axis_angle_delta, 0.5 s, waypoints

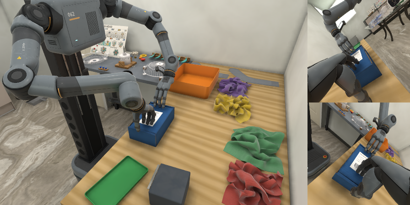R 521 -164 99, 0 -10 -99, -5 99 -10, 46, tips 17 15 124, 26 77 125, 6 78 125, -15 78 121. L 500 66 78, 5 -22 -97, -10 97 -22, 96, tips 17 13 122, 29 -106 123, 6 -94 127, -18 -107 121. Base. Camera 895 -687 639, -42 72 -55, 88 48 -4

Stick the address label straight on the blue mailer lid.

right position: -1.5 -6.1 7.6; rotation: -0.99 0.12 -0.01 0.3; gripper: 9.5; thumb: 0.0 -2.6 -0.1; index: 0.2 2.5 -0.1; middle: 0.0 2.8 -0.1; ring: -0.2 2.5 0.0
left position: -0.7 4.0 9.3; rotation: 0.94 0.34 0.07 1.8; thumb: 0.0 0.0 0.0; index: 0.0 0.0 0.0; middle: 0.0 -1.2 -0.2; ring: 0.0 0.0 0.0
base: 0.0 0.0 0.0
